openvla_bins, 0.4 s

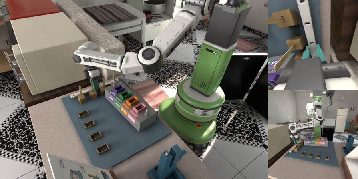R -222 -16 1054, 3 81 59, -54 -48 69, 22. Base. Camera 724, 3 -75 -66

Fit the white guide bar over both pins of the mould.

130 82 88 128 128 128 46 128 128 128
